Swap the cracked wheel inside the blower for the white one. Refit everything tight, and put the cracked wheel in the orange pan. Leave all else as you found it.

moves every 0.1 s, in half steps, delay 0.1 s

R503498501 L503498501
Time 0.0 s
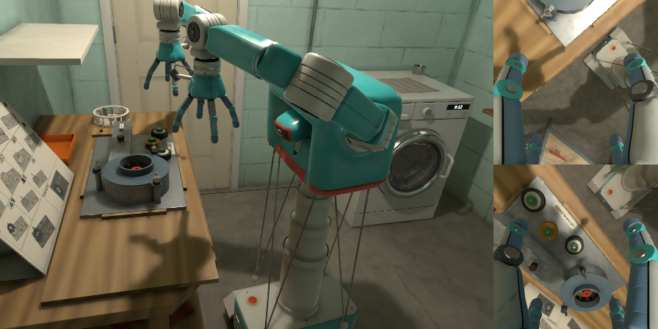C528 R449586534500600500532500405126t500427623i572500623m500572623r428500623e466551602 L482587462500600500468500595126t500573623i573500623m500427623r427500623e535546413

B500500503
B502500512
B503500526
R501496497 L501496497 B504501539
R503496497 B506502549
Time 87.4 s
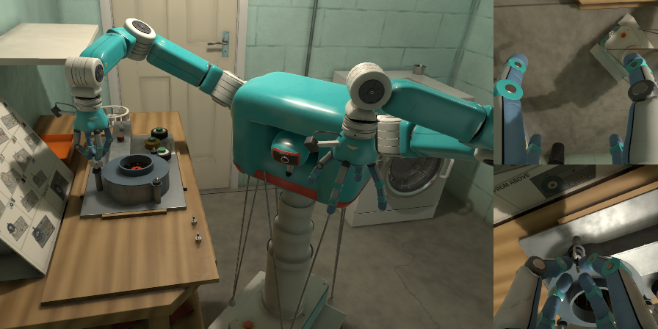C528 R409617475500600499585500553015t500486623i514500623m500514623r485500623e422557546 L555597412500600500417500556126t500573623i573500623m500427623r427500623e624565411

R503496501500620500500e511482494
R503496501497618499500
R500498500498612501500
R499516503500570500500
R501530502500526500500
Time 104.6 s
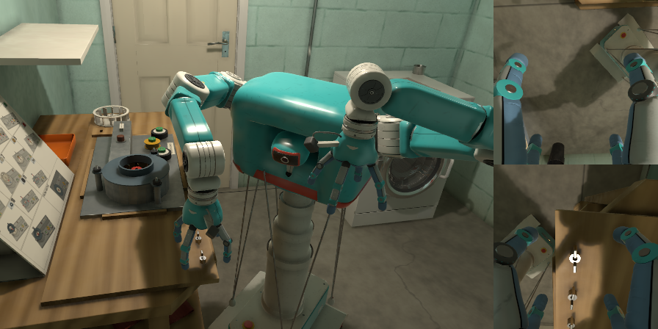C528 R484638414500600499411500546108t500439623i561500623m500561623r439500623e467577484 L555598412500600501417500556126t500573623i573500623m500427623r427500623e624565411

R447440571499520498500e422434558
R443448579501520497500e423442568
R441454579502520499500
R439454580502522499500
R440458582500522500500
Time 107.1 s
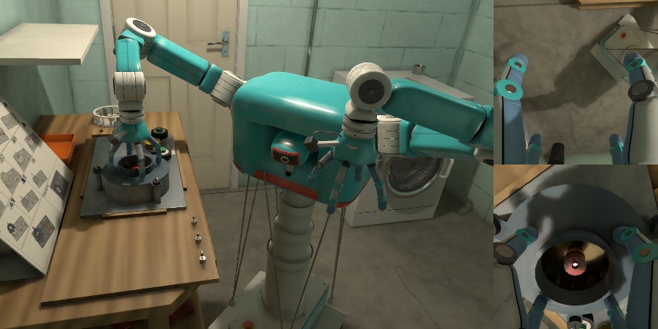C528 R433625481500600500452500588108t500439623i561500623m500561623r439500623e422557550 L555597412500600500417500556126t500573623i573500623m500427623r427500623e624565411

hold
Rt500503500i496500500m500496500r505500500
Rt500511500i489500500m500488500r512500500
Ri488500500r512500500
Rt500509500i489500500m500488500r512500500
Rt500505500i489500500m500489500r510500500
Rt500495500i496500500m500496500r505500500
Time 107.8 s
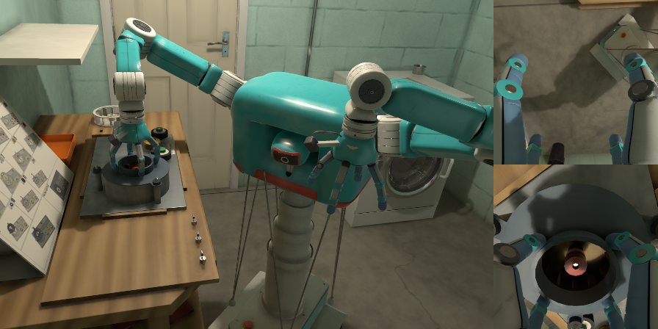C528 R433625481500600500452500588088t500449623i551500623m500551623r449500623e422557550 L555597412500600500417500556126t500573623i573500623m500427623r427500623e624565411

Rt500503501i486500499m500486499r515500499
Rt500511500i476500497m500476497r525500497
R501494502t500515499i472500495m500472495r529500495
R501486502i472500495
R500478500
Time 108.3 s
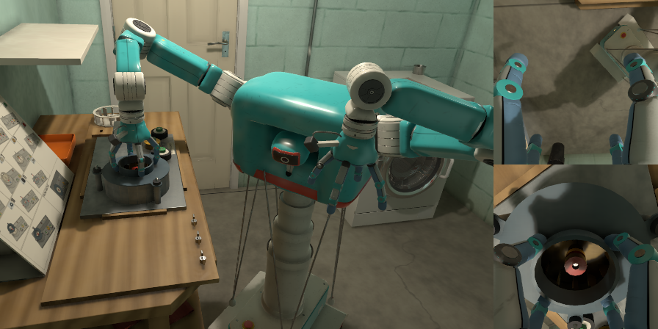C528 R433625481500600500452500588085t500450624i549500623m500548623r451500623e422557550 L555597412500600500417500556126t500573623i573500623m500427623r427500623e624565411

R502468499
R501460497
R503450482
R504448461
R506464433e523482434
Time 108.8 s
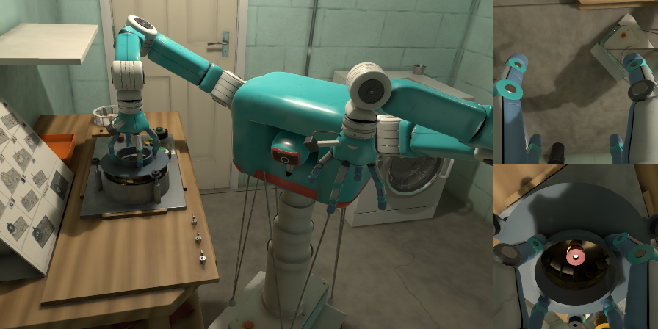C528 R433617479500600500452500588085t500450623i549500623m500548623r451500623e423555550 L555597413500600500417500556126t500573623i573500623m500427623r427500623e624565411

R508484413
R507494403
R507498403
R508498405
R510498405
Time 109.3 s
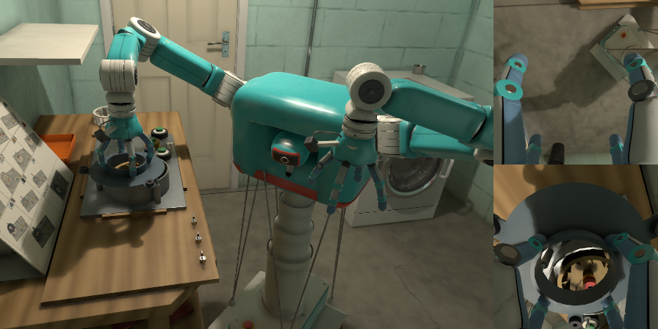C528 R434613456500600500452500588085t500450623i549500623m500548623r451500623e430554527 L555597412500600500417500556126t500573623i573500623m500427623r427500623e624565411

R508512407
R506528414
R505548423
R506562433
R505572444
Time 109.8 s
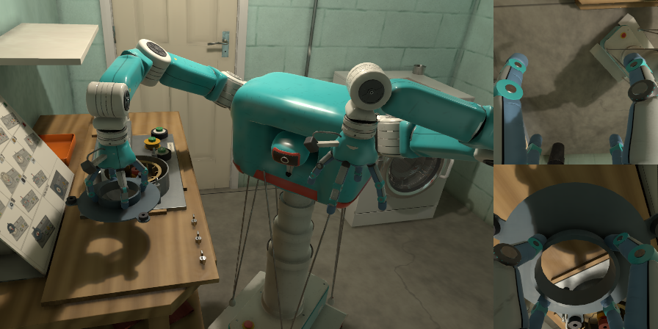C528 R436619431501600501452500588085t500450623i549500623m500548623r451500623e441565503 L555597412500600500417500556126t500573623i573500623m500427623r427500623e624565411

R504574453
R501568470
R502556485
R501538497
R501524502
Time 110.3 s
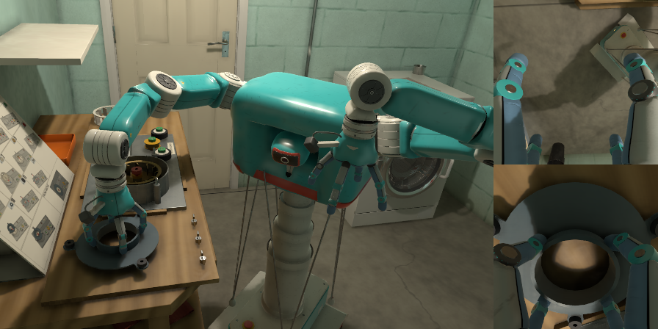C528 R437639420500600500452500588085t500450623i549500623m500548623r451500623e449581491 L555598412500600500417500556126t500573623i573500623m500427623r427500623e624566411

R501510502
hold
hold
R501500502t500506500i486501499m500486499r515501499
Rt500499500i500500501m500500501r500500501
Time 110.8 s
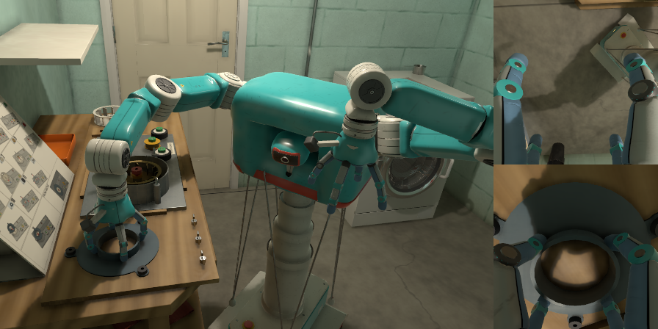C528 R437642420500600500452500588085t500450623i549500623m500548623r451500623e449582491 L555597412500600500417500556126t500573623i573500623m500427623r427500623e624565411

Rt500498500i501500500m500501500r499500500
Rt500497500i502500500m500503500r497500500
Rt500497500i503500500m500503500r497500500
Rt500494500i507500500m500508500r493500500
Rt500495500m500507500r494500500
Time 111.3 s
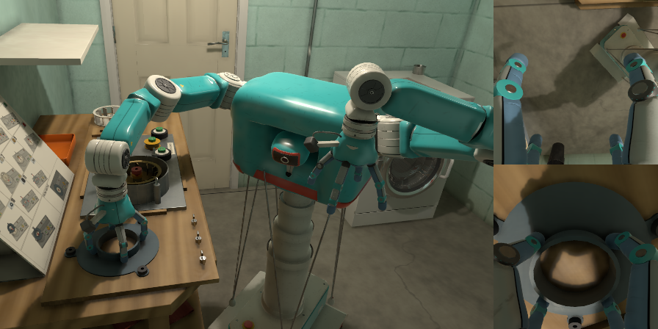C528 R437643420500600500452500588090t500447623i551500623m500551623r448500623e448582491 L555598412500600501417500556126t500573623i573500623m500427623r427500623e624566411

Rt500497500r494500500
Rr498500500
hold
hold
R501494502
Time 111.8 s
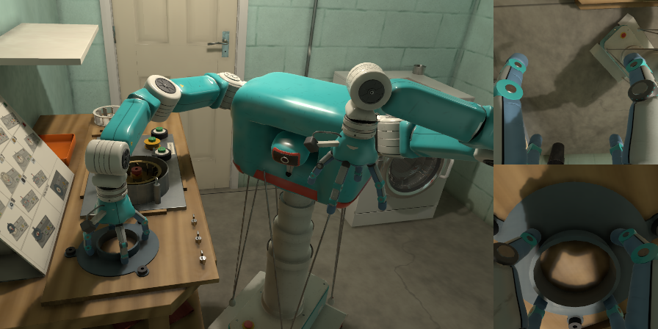C528 R437643420500600500452500588102t500442624i558500623m500558623r442500623e448582491 L555597412500600500417500556126t500573623i573500623m500427623r427500623e624566411

R501486502
R503476501
R503468501
R501460502
R500466500
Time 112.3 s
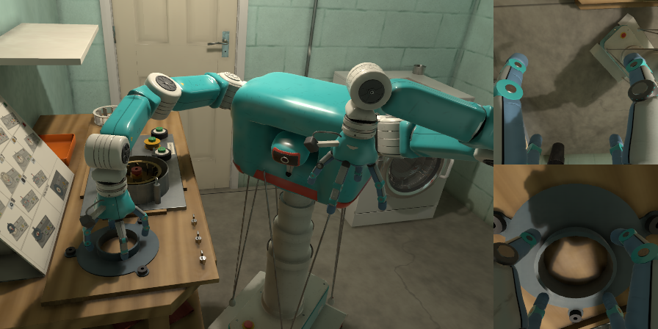C528 R437639420500600500452500588102t500442624i558500623m500558623r442500623e449581492 L555597412500600500417500556126t500573623i573500623m500427623r427500623e624566411

R501482502
hold
hold
hold
R498466521500542500500t500509500i492500500m500492500r508500500e485462519
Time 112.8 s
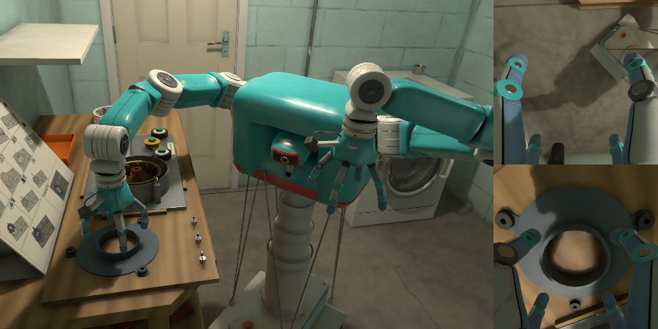C528 R437635421500600500452500588102t500442624i558500623m500558623r442500623e449579492 L555597412500600500417500556126t500573623i573500623m500427623r427500623e624566411

R497436545500586500500t500513500i489500500m500489500r511500500
R495424564498608501500i489500500m500489500r511500500
R496434575500614500500i489500500m500489500r511500500
R494446582500616500500i488500500m500488500r512500500
R495460590500614500500t500502500i488500500m500488500r512500500e474428584
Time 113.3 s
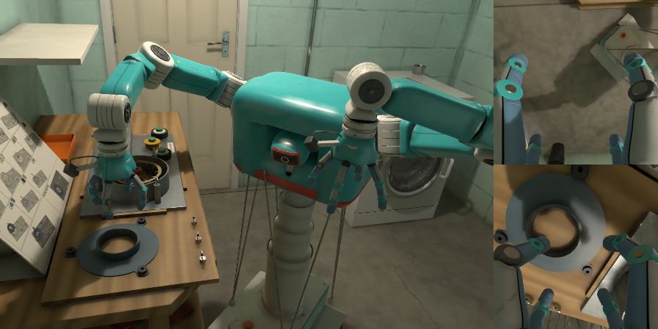C528 R436623431500600500512500599080t500454624i548500623m500548623r452500623e441562504 L555597413500600500417500556126t500573623i573500623m500427623r427500623e624565411

R493474599499616498500t500505500i488500500m500488500r512500500e478434589
R494488600499616498500t500510500i488500500m500488500r512500500e482446588
R494496600500616500500t500512500i487500500m500487500r513500500e487452586
R493496599500614500500t500513500i494500500m500494500r508500500e493458584
R493498599500612500500t500513500i494500500m500494500r506500500e491470585
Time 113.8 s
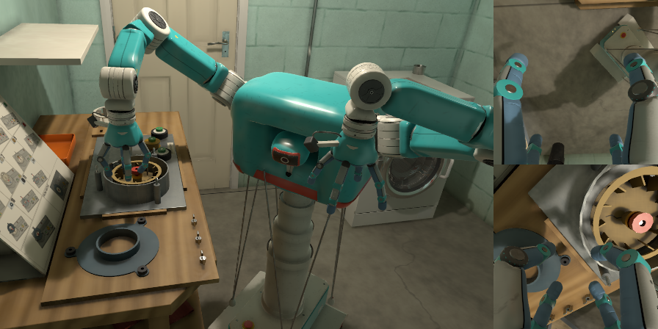C528 R434616458500600500597500526053t500464624i530500624m500530624r470500624e436546529 L555597412500600501417500556126t500573623i573500623m500427623r427500623e624565411

R496504594499608498500t500504499i494500498m500494498r505500498e473500586
R496518575499598498500t500503500i497500500m500497500r503500500e457530570
R497532551502584499500t500505498i494500498m500494498r507500498e460538546
R498526528502552499500t500512496i486500495m500487495r514500495
Rt500502499i498500499m500498499r502500499
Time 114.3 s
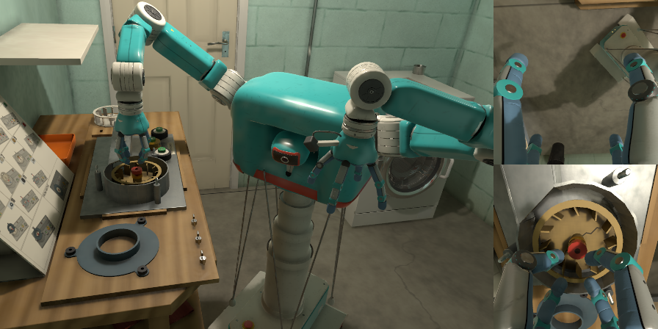C528 R433620480500600500578500437035t500474623i523500623m500523623r477500623e428547549 L555597413500600500417500556126t500573623i573500623m500427623r427500623e624565411

Rt500499501i504500501m500503501r496500501
R500496500500500500500i508500503r492500503
Rm500505502
hold
R503504501
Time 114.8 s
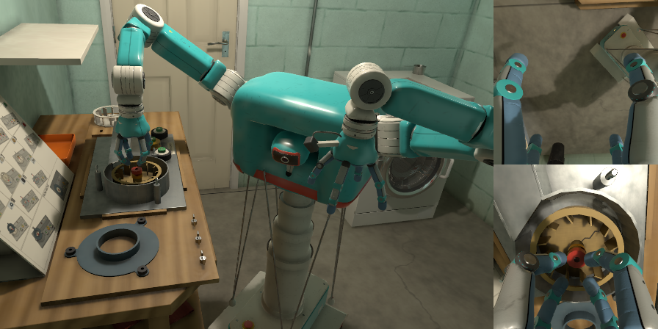C528 R433622481500600500572500431031t500477623i522500623m500522622r478500623e428548549 L555597412500600500417500556126t500573623i573500623m500427623r427500623e624565411

R503520501
R503532501
R503534501
R503526503
R503512503
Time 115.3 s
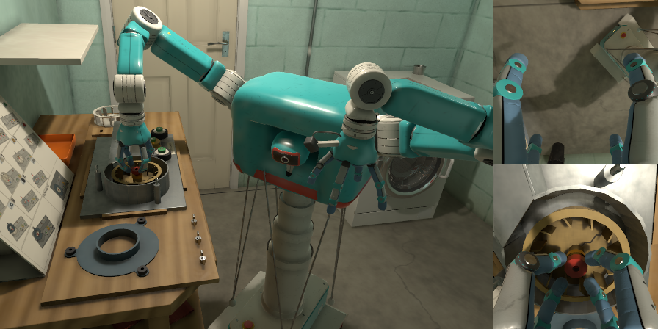C528 R433628481500600500572500431032t500477623i523500623m500523623r477500623e427549548 L555597412500600500417500556126t500573623i573500623m500427623r427500623e624565411

hold
hold
Rt500503500i497500500m500497500r503500500
R500496500500496500500t500505500i495500500m500496500r505500500
R500496500500488500500m500495500
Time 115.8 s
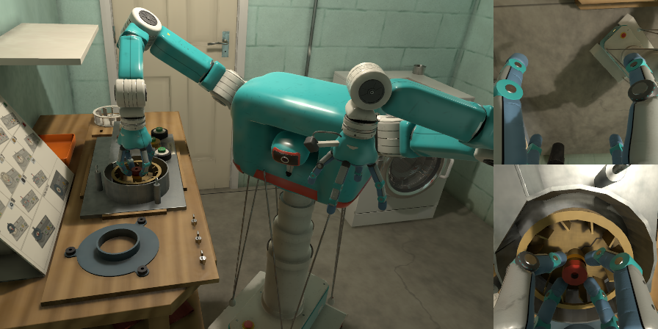C528 R434630481500600500572500431032t500477623i523500623m500523623r477500623e426550547 L555597412500600500417500556126t500573623i573500623m500427623r427500623e624565411

R501498502500474500500t500505500i495500500m500495500r505500500
R501498502500440500500t500499500i495500500m500495500r501500500
R503498501500402500500t500502499i496500498m500496498r504500498
R502498499500386500500t500508496i489500494m500489494r512500494e490514503
R500496500500384500500t500514493i483500490m500484491r519500490
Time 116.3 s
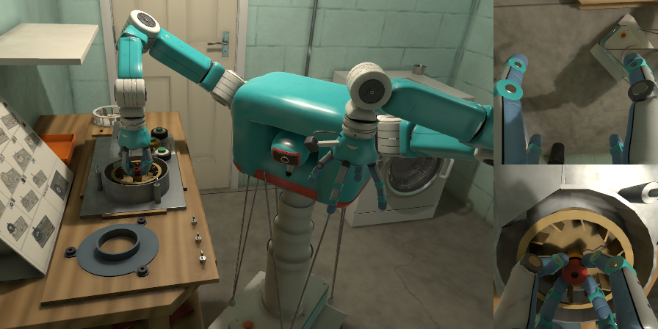C528 R434630481500600500595500470025t500480624i518500624m500518624r481500624e425552548 L555597412500600500417500556126t500573623i573500623m500427623r427500623e624565411

R500496500500382500500t500512494i484500492m500486493r516500492
R501496502500382500500t500513494i482500491m500484492r517500492
R503496501500380500500t500513494i481500490m500483491r518500491e494510502
R502496499500382500500
R502496499500382500500
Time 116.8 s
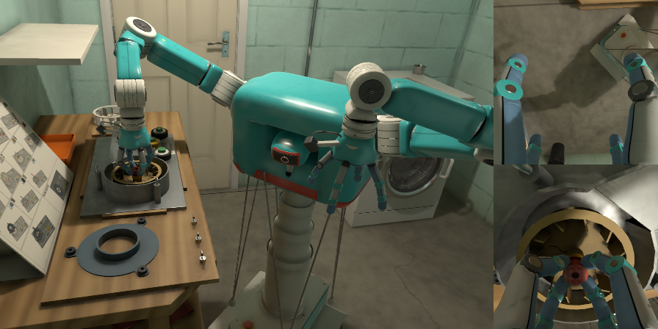C528 R433630481500600500570499571021t500482622i517500623m500516622r483500622e422556549 L555597412500600500417500556126t500573623i573500623m500427623r427500623e624565411

R502496499500382500500
R502496499500382500500e494510502
R502496499500382500500
R504496499500382500500
R504496499500382500500e494510502
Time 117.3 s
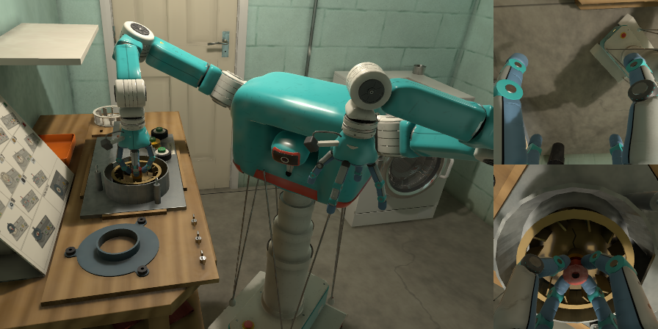C528 R433630481500600501469499595021t500482622i517500622m500517622r483500622e420560549 L555597412500600500417500556126t500573623i573500623m500427623r427500623e624565411

R504496499500382500500
R504496501500382500500
R504496501500382500500e496510501
R504496501500380500500
R504496501502382499500
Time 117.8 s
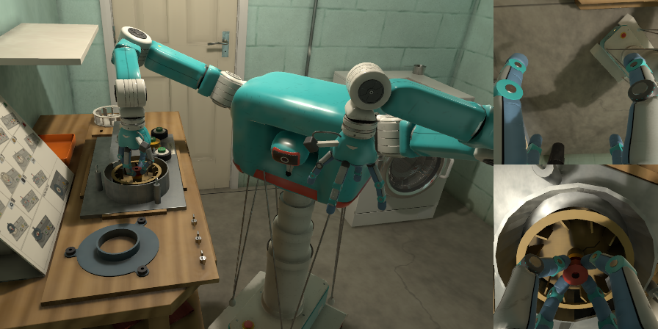C528 R433630481499600500403499526021t500483622i517500622m500517622r483500622e419563550 L555597412500600500417500556126t500573623i573500623m500427623r427500623e624565411

R504496501502382499500e497508497
R504496501500382500500
R504496501500382500500
R504496501502382499500e497506499
R504496501502390499500
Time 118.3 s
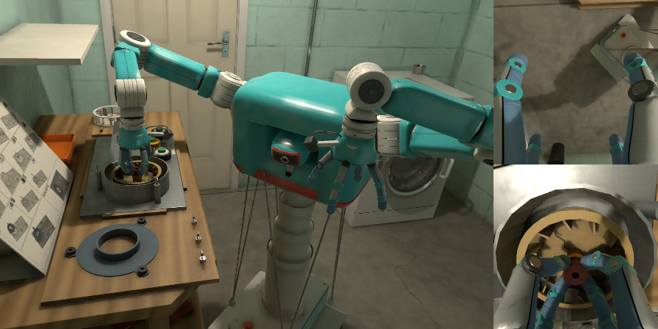C528 R433629481500600500442500419021t500482623i517500622m500517622r483500622e417566550 L555597412500600500417500556126t500573623i573500623m500427623r427500623e624565411

R504496501500430500500
Ri482499490r518499490
Ri482499490r518499490
Ri482499490r518499490
Rt500510495i486499493m500487494r514499493
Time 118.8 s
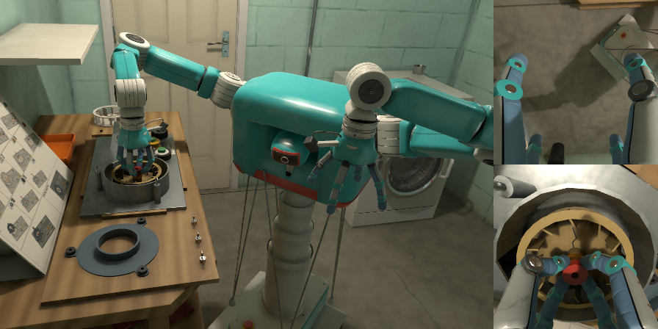C528 R433629481500600500491500400021t500482623i517500622m500516622r483500622e417567550 L555597412500600500417500556126t500573623i573500623m500427623r427500623e624565411

Rt500503498i495500498m500496498r505500498
R504496501500504500500t500499500i501500500m500501500r499500500
R504496501500512500500t500498500i502500500m500502500r498500500
R503496501500526500500t500497500i503500500m500503500r497500500
R503498501500564500500t500497500i503500500m500503500
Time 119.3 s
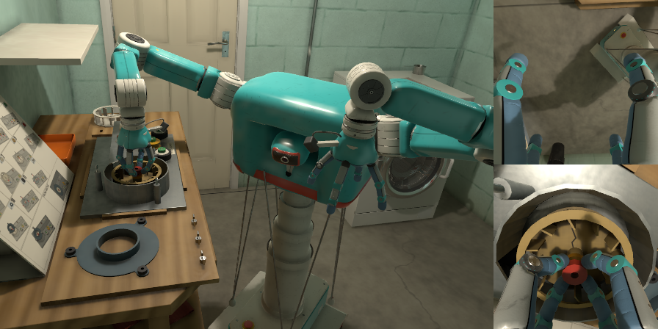C528 R433629481500600500487500401024t500480623i518500623m500518623r480500623e417567550 L555597412500600500417500556126t500573623i573500623m500427623r427500623e624565411

R501498502500600500500i503500500r498500500e504488501
R501498502498616501500t500499500
R501496502498620501500
R501496502499620498500i502500500m500501500
R501498502499622498500t500499500m500502500r499500500e506486500
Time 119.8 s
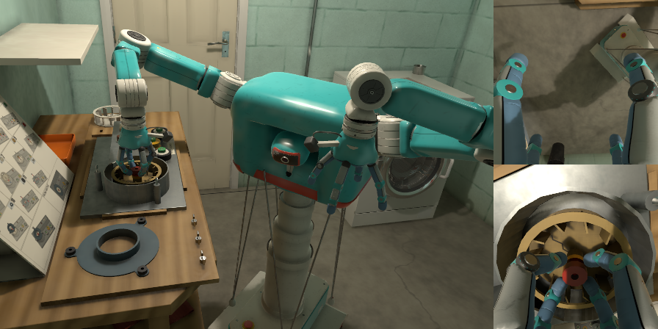C528 R434629481499600500416500445030t500478623i521500623m500521623r478500623e418565550 L555597412500600500417500556126t500573623i573500623m500427623r427500623e624565411

R501498502500622500500
R501496502498618501500
R501496502498620501500i501500500
R501498502500620500500e506486498
R503498501500620500500m500501500
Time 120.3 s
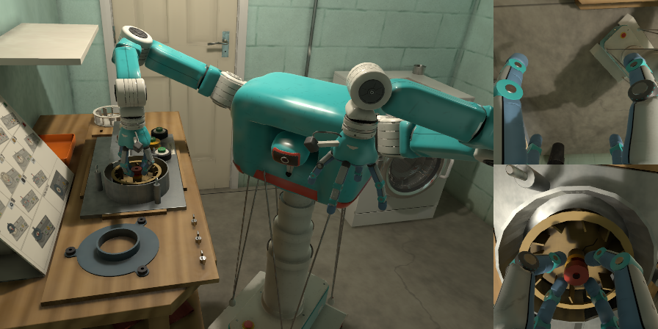C528 R433629481500600500415500552033t500477623i523500623m500523623r477500623e419562550 L555597412500600500417500556126t500573623i573500623m500427623r427500623e624566411

R503496501500620500500
R501498502500620500500e508486498
R499498503498622501500
R501496502498620501500
R501496502500620500500e509484495
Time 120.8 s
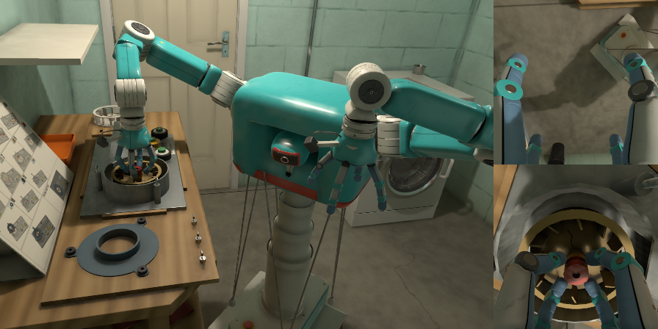C528 R434629481500600500511500599033t500477623i523500623m500524623r477500623e421559549 L555598412500600501417500556126t500573623i573500623m500427623r427500623e624566411

R500496500500620500500
R502496499498620501500
R501498502500620500500e510484497
R501498502500618500500
R501496502498620501500
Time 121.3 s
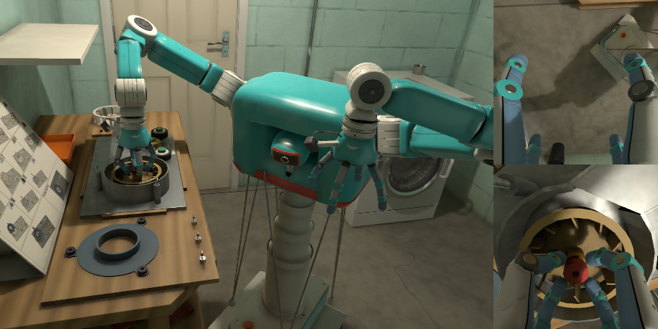C528 R434629481500600500594500533033t500477623i523500623m500524623r477500623e423555549 L555597412500600500417500556126t500573623i573500623m500427623r427500623e624565411

R501498502498620501500
R501498502500620500500e513480494
R501496502500612500500
R500496500498572501500
R501498502
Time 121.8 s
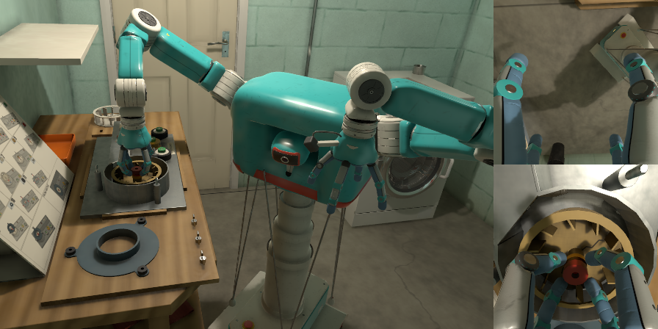C528 R434629481500600500579500439033t500477623i523500623m500524623r477500623e426550548 L555597412500600500417500556126t500573623i573500623m500427623r427500623e624565411

R501498502
hold
Rt500503500i497500500m500497500r504500500
Rt500504500i491500500m500491500r505500500
R501498502500498500500t500504500r505500500
R501498502500496500500t500504500i496500500m500496500r505500500
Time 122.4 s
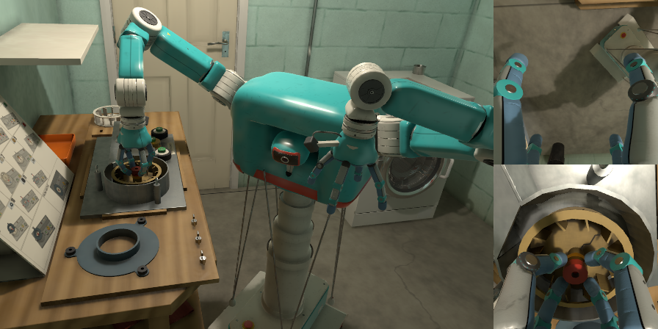C528 R434629481500600500565500424029t500479623i521500623m500521623r479500623e427550548 L555597412500600500417500556126t500573623i573500623m500427623r427500623e624565411

R501498502500494500500t500504500i501500500m500501500r505500500
R501498502500490500500t500502499i495500498m500495498r505500498
R501498502500478500500t500506496i487500494m500487494r511500494
R503498501502440499500t500508495i483500492m500483492r514500492
R503496501502402499500t500508496i485500493m500485493e492512501
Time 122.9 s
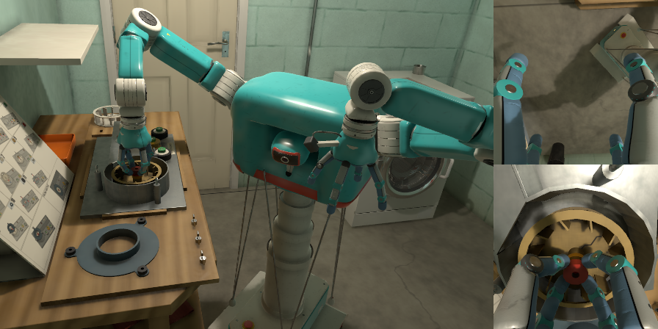C528 R433629481500600500570500428024t500481623i518500623m500518623r482500624e426550548 L555597412500600500417500556126t500573623i573500623m500427623r427500623e624565411

R501496502500384500500
R501496502500380500500r513500494
R503496501500380500500e491514505
R502496499500380500500
R502496499500378500500
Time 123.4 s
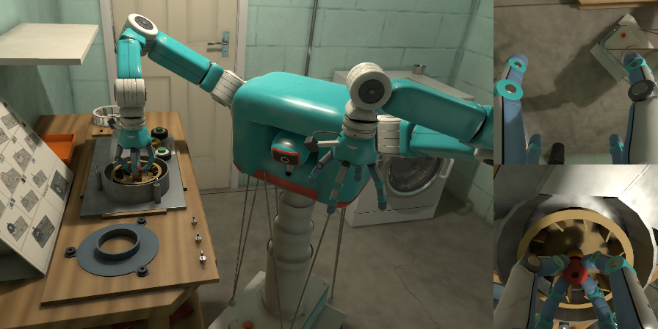C528 R434629481500600500597500525021t500482622i517500623m500517623r482500623e423554549 L555598412500600500417500556126t500573623i573500623m500427623r427500623e624565411

R502496499500380500500t500508496i485500492r514500493
R502496499500380500500t500510496i483500491m500484492r516500492e494510502
R502496499500378500500t500511495i481500490m501482491r518500491
R502496499500380500500i480500489m501481489r518500490
R504496499500380500500e494512502
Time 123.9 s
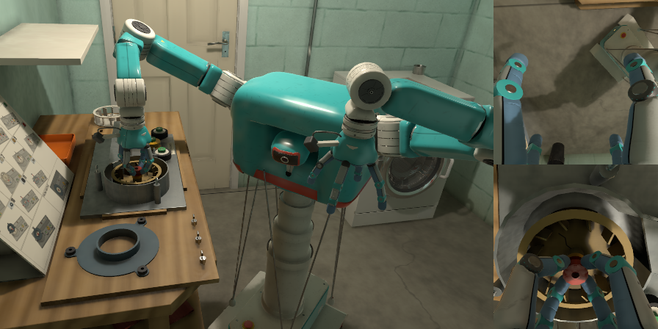C528 R433629481500600501518499598021t500482622i517500623m500517623r483500623e421558549 L555597412500600500417500556126t500573623i573500623m500427623r427500623e624565411

R504496501500378500500
R504496501500380500500
R504496501500380500500e494510502
R504496501500380500500
R504496501500378500500
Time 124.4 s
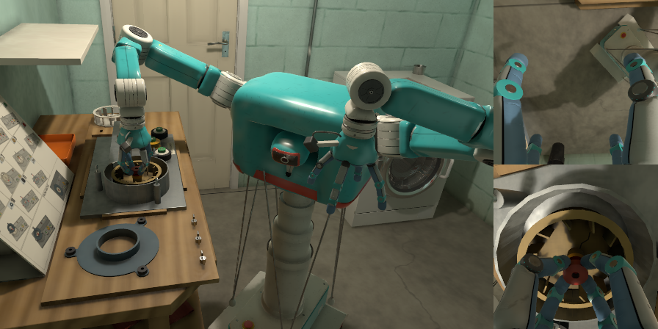C528 R433629481500600500427499568021t500483622i517500623m500517622r483500622e419562550 L555597412500600500417500556126t500573623i573500623m500427623r427500623e624565411

R504496501502378499500e496510499
R504496501502380499500
R504496501500380500500t500511495m501481490r518501491e497508499
R504496501500380500500
R504496501500378500500
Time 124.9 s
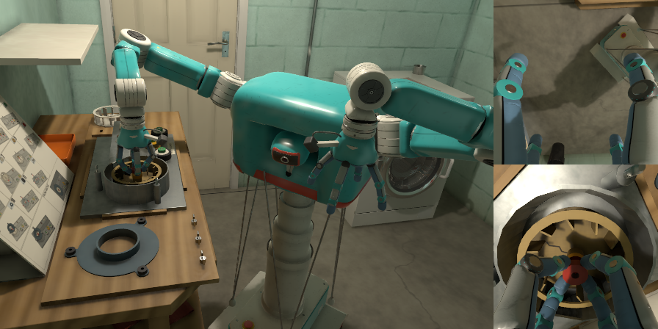C528 R433629481500600500411500453021t500483622i517500623m500517622r483500622e418565550 L555598412500600500417500556126t500573623i573500623m500427623r427500623e624565411

R504496501502378499500e497508497
R504496501502388499500
R504496501500430500500
R503496501500474500500i481501490m501481490r519501490
hold
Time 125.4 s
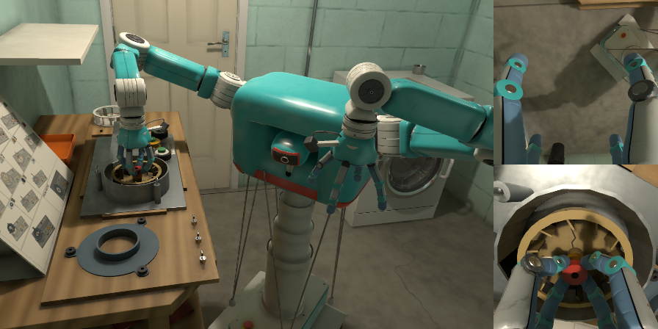C528 R433629481500600500489500401021t500482622i516500623m500517623r482500623e417567550 L555597412500600500417500556126t500573623i573500623m500427623r427500623e624565411

Rt500509496i484501492m501484492r516501492
Rt500505497i490501495m501490495r510501495
Rt500502500i496500499m500496499r504500499
R503496501500504500500t500499500i501500500m500501500r499500500
R503496501498512501500t500498500i502500500m500502500r498500500
R503498501498526501500t500497499i503500499m500503499r497500499
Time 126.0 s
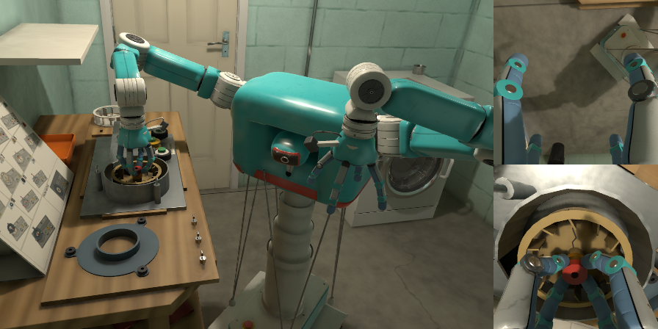C528 R433629481500600501489500401024t500481623i518500623m500518623r480500623e417567550 L555597412500600500417500556126t500573623i573500623m500427623r427500623e624565411

R503498501500562500500t500497500i503500500m500503500e504490499
R501498502500598500500t500498500i503500500r498500500
R501496502500616500500
R501498502500622500500m500501500
R501498502498620501500e506486500
